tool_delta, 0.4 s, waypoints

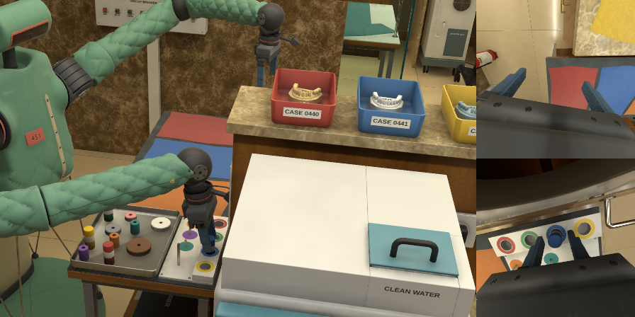R -31 940 1262, 20 98 -3, -16 0 -99, 46. L 131 815 2022, 0 100 0, -39 0 -92, 110. Base. Camera 998, 2 49 87, 100 -4 0

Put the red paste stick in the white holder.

R485504455500501500500 L500500500500500500500 B500500500
